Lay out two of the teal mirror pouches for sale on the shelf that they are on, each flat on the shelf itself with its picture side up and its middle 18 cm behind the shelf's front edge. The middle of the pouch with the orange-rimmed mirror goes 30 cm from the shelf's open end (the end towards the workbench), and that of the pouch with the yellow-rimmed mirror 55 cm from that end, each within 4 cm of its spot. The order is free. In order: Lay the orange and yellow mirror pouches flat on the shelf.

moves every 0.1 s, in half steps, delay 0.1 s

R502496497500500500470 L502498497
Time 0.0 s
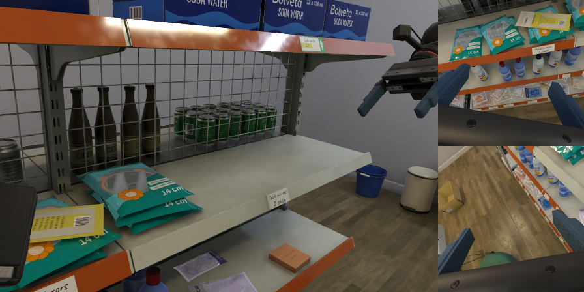C517 R579529402436563455458520588110e731541435 L459521274445558560583533545110e521574155

R490504497496498500500 L504496498
R472514493487498502500
R446528490477496503500
R423538486468494505500 L501498498
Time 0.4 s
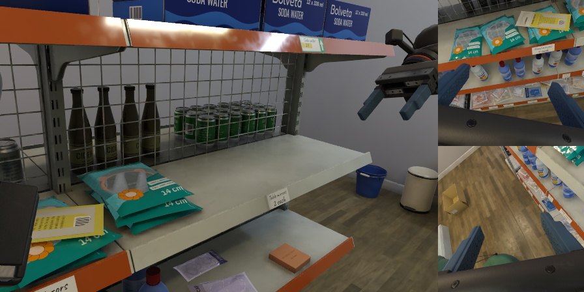C517 R573532401437558449456528585080e726543439 L459521274445559560583533545110e521574155

R409540486463494504500
R406536484462498506500
R405530481460500505500
R404524478460502505500
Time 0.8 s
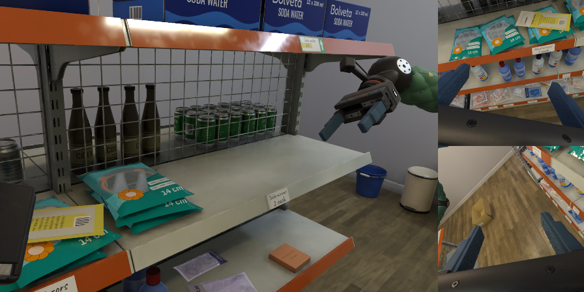C517 R553540399437539433452548574080e710548449 L459521275445559560583533545110e521574155

R402518482460504505500 L505496496
R398512486462508506500
R395508491462512506500e399532537
R393504495461514503500e396532533
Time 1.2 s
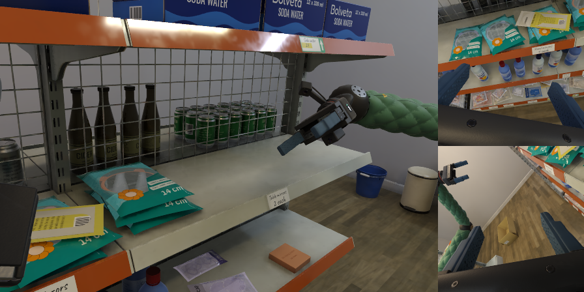C517 R531544396432517428454565560080e692554457 L459521274445559560583533545110e521574155

R394498497464518503500
R392496503465520501500
R392492508466522499500
R392492512467524497500
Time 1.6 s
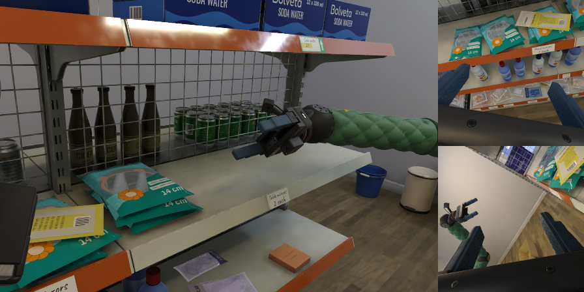C517 R508545397424499436460579546080e673558462 L459521274445559559583533545110e521574155

R396490517471528495500
R398490523473530494500 L504496498
R401490525474530492500
R410490525477528492500
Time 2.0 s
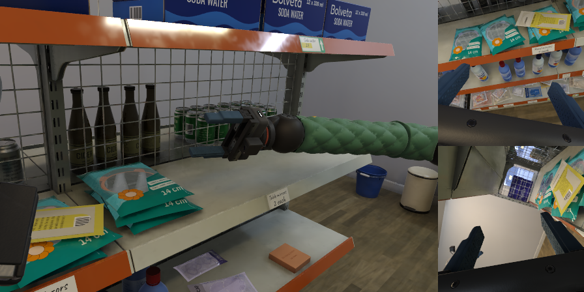C517 R486544402412492452472589536080e655559464 L459521274445559560583533545110e521573155

R417490529478528490500
R421492531479530488500
R424494533479532484500
R426496534480532482500
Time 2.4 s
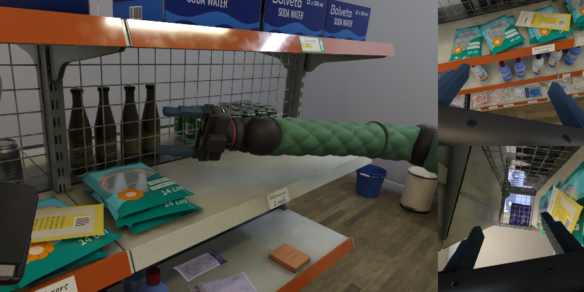C517 R468545408404494473487596525080e641559464 L459521274445559559583533545110e521573154

R432502535482532483500
R438506536482532483500
R444508537483532481500
R452510537483532481500
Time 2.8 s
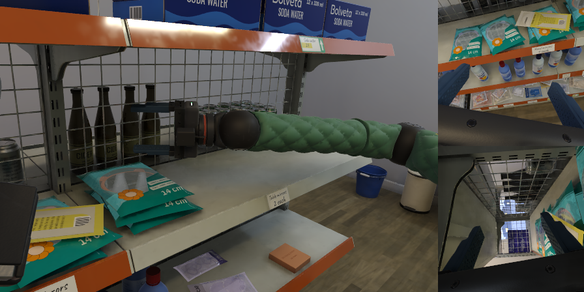C517 R454547416400505494504599514080e628558462 L459521274445559560583533545110e521573155

R460514535484532479500
R467516534484532479500
R472518533487532479500e440486484
R479522529488532477500
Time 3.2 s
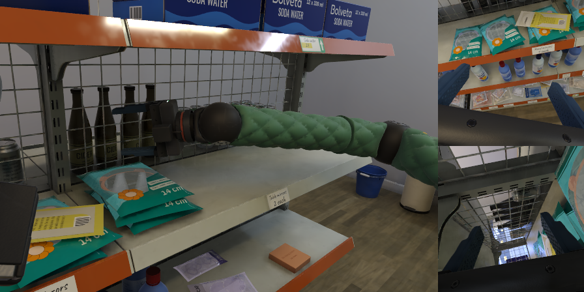C517 R446552423403521515521598500080e617557460 L459521274445559560583533545110e521573155

R486522529488532477500
R491526527488532477500
R498526529489532478500
R503528527489532478500
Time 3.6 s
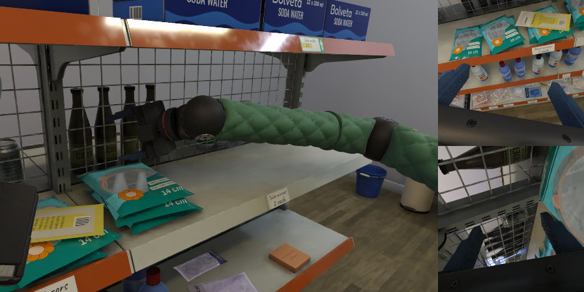C517 R443558429413538533535593485080e608555457 L459521274445559560583533545110e521573155

R507526525491532479500
R509520517494526483500
R508512509497516489500
R507504504498508495500
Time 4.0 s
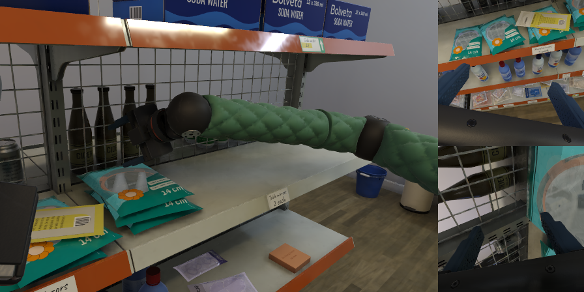C517 R444563433426549545542587474080e603554455 L459521274445559560583533545110e521573155

hold
hold
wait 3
R502494497
R503492495
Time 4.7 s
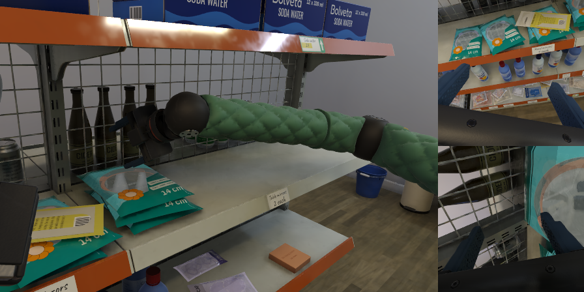C517 R445564434427550546542586473080e602554455 L459521274445559560583533545110e521573155

hold
R504494498
hold
hold
R502522501
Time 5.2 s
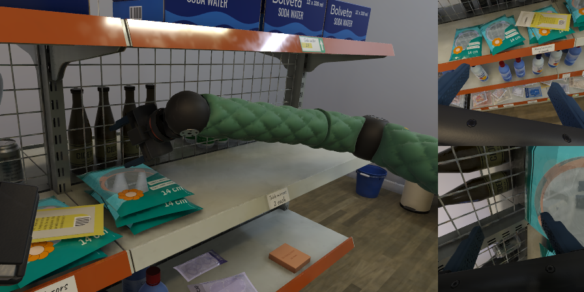C517 R445563434427550546542586473080e602554455 L459521274445559560583533545110e521573155

R504546498
R521540480
R542514457
R556500442e511498504
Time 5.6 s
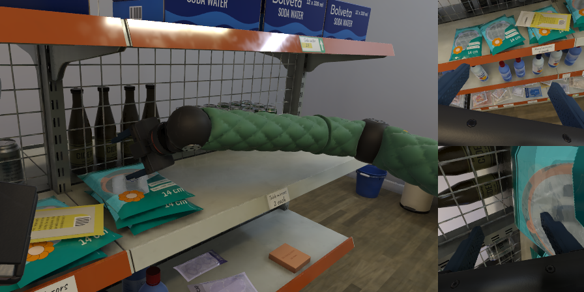C517 R448571430426550546542587473079e605556456 L459521275445559560583533545110e521573155

R556498437
R555498439501500498500
R554504441
R555502439
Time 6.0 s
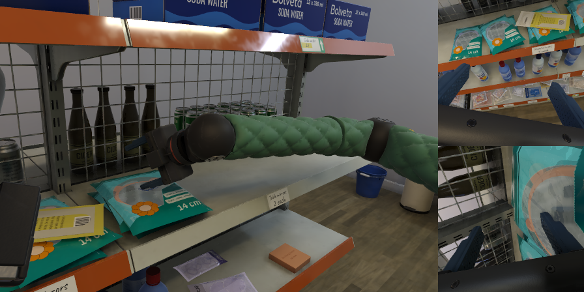C517 R459571419426549546542587474079e609556457 L459521274445559560583533545110e521573154

R554498441
R550478443499500502500
R548458447502500505500
R559464437506500510500
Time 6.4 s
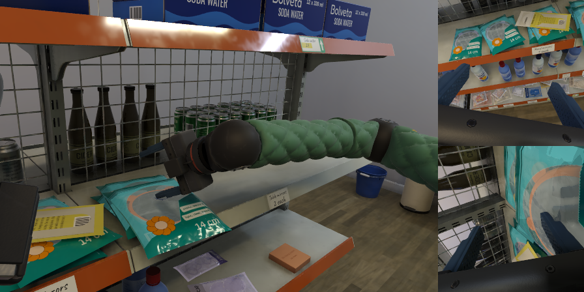C517 R469567408425547547540588475080e611555458 L459521274445559560583533545110e521573155

R570482429509500512500e502498501
R576496423510500515500e497500498
R577496421511500518500
R575496421511500518500
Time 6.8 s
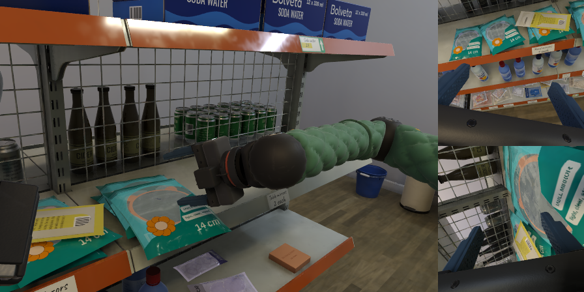C517 R484565392421536550530593481080e613555459 L459521274445559560583533545110e521573155

R571500423510500515500
R560522435509500512500
R547546449506500510500
R527570472e482520495
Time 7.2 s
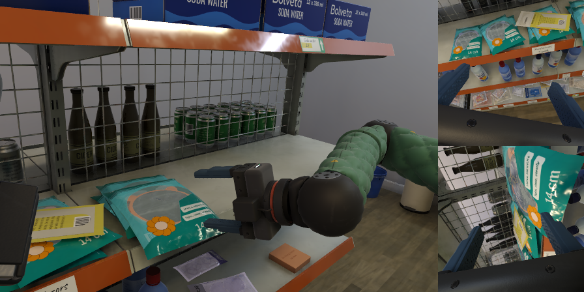C517 R497570379418525551522597487080e609558458 L459521274445559560583533545110e521573155

R514584487
R498582503
R488572514
R474538526
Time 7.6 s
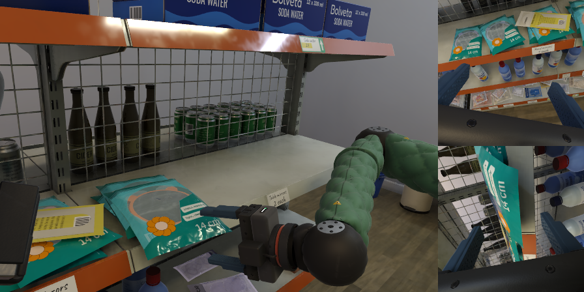C517 R497587380418525551521597487080e609563458 L459521274445559560583533545110e521573155

R464508539
R458492545
R461490545
R475492527502500501500
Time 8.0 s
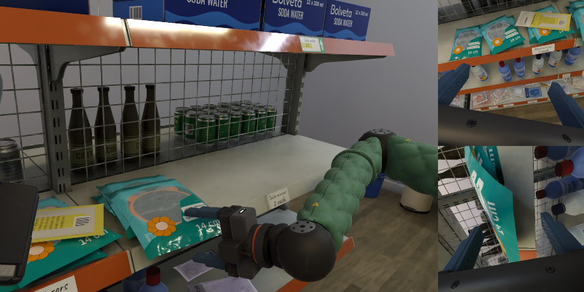C517 R488588389418525551521597487080e612563458 L459521274445559560583533545110e521573155

hold
hold
hold
hold
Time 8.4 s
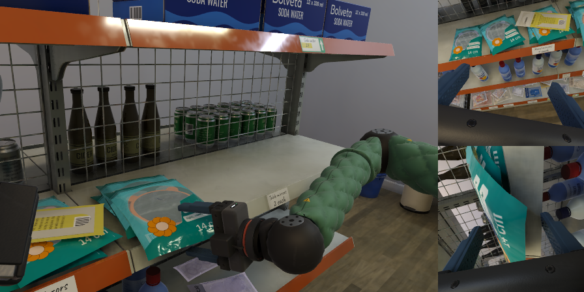C517 R487588390418524552521597487080e612563459 L459521274445559560583533545110e521573155

R502494497500500500460
R501494498500500500460
R501494498500500500460
R503494499
R504494498500500500460
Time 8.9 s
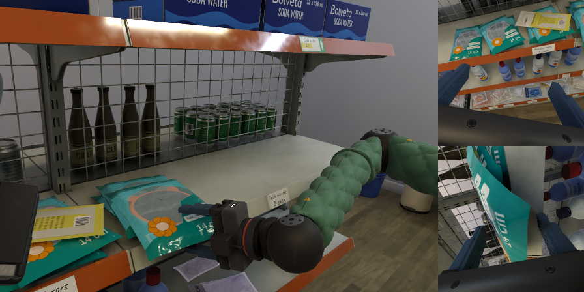C517 R487588390418524552521597487048e613563459 L459521274445559560583533545110e521573155

R502494497500500500469
R502496497
hold
hold
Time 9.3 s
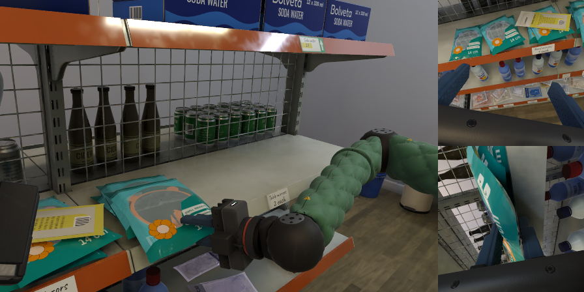C517 R487587390418524552521597487011e612563459 L459521274445559560583533545110e521573155

hold
R501474498e493488501
R502446501498500499497
R506416510498500496500
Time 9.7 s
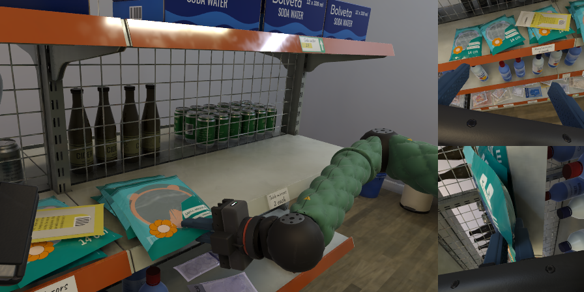C517 R487584390418524551521597487010e613561459 L459521274445559560583533545110e521573155

R510400524
R518390542499498497500
R524396555499498497497
R529400562498498499500
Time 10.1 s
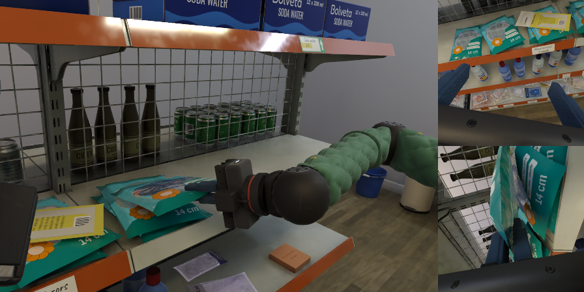C517 R489565397418527550523596486004e623557461 L459521274445559560583533545110e521573155

R532408566498498499500
R541424574499498497500
R550442581499498497500
R561466587
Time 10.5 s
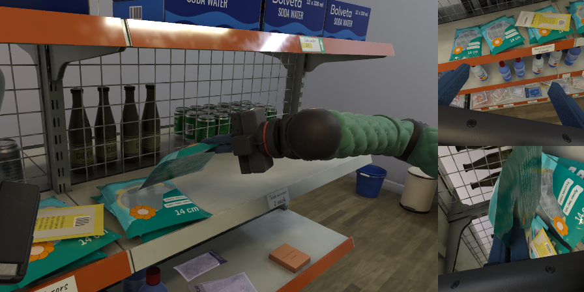C517 R496548411418530549526595485003e640557463 L459521274445559560583533545110e521573155

R568482591500498500500
R572496591502496501500e621526497 Le498504508
R572500591502496501500e618530491
R572502589500496500500e614526486
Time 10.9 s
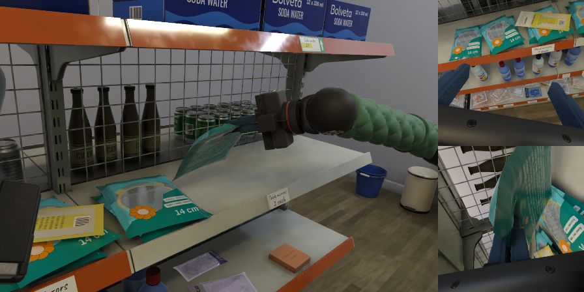C517 R510546431417530547526595486003e667562463 L459521274445559560583533545110e521573155

R569504589500496500497e603524480
R571504590500496500500
R571502590
R572500589500498500500e589518472 L502496497
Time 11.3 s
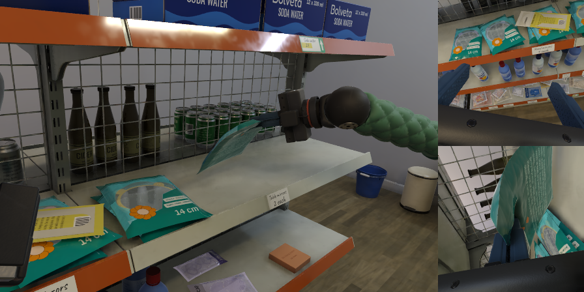C517 R524547450416531544527595486002e690567458 L459521274445559560583533545110e521574155

R573502590500496500500e579520469
R572502589500496500505e575514469
R572502589e571504469
R572502591500498500500e563502469
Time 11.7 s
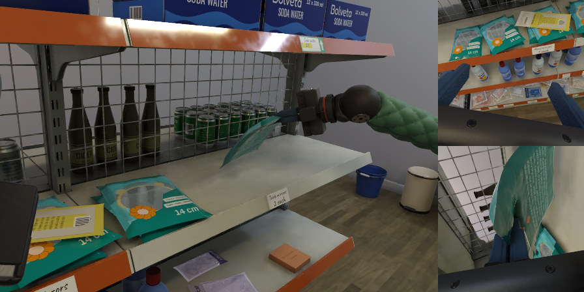C517 R539548469415531542528595486002e708570450 L459521274445559560583533545110e521574155

R572502591501496498500e558500471
R572502591e552496472
R572502591500496500500e544494474
R570500588e532494479
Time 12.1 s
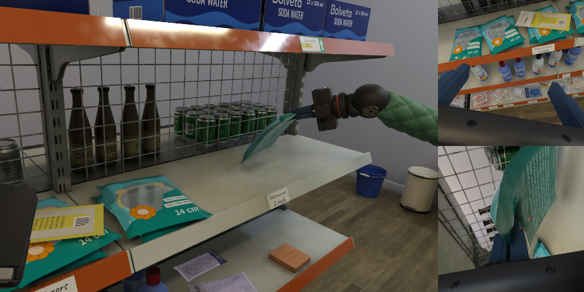C517 R554550489414532540529595487002e721570443 L459521274445559560583533545110e521574155

R572508589499498497500e529498482
R565530580496498491500e521496487
R558556572493498484500e514492492
R538588547490498476500e499484502
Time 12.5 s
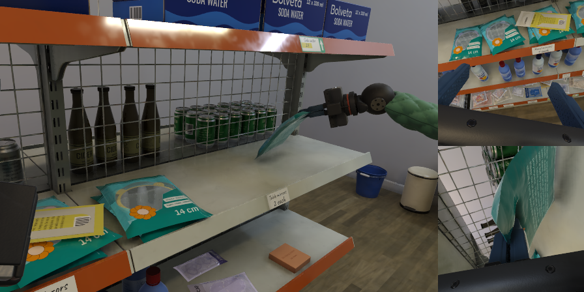C517 R567555507415536537533593485002e727569439 L459521274445559560583533545110e521574155

R523608524489500471500e492480507
R512608507489502471500e484472512
R509594500489500475500e484474512
R506570497490500481500e478484515
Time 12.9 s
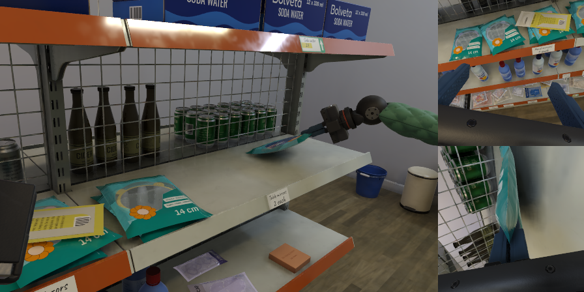C517 R572577512423555534550584479002e727565440 L459521274445559560583533545110e521574155

R504540498495500488500
R504520498
R504504498499500497500
hold
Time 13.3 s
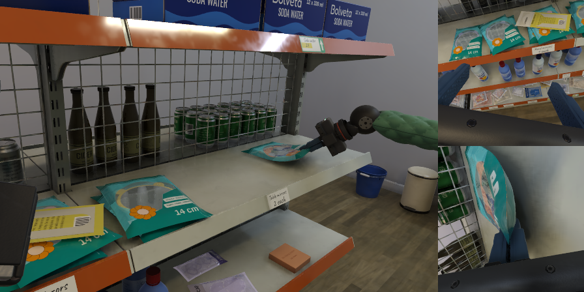C517 R572585512427561532556579476002e726564440 L459521274445559560583533545110e521574154

hold
R501496498
hold
hold
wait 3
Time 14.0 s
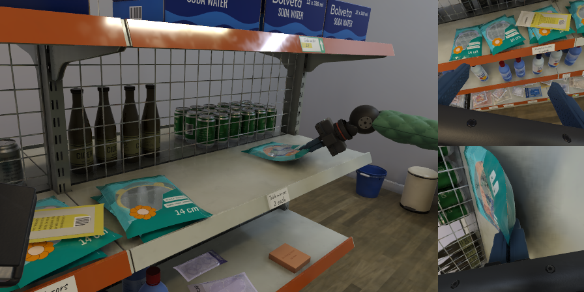C517 R572585512428561531556579476002e726563440 L459521274445559560583533545110e521574154

hold
hold
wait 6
R501486498500500500540
R501476498500500500540
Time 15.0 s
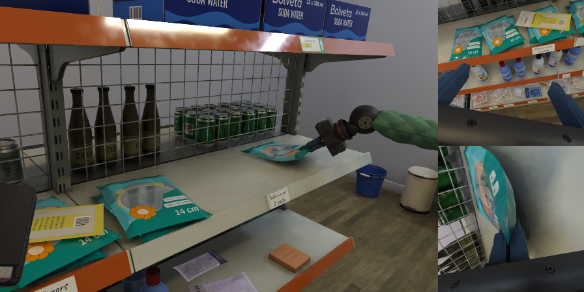C517 R572585512428561531556579476002e726563440 L459521274445559560583533545110e521574154

R502480497500500500540
R502488497500500500540
R504494498500500500539
hold
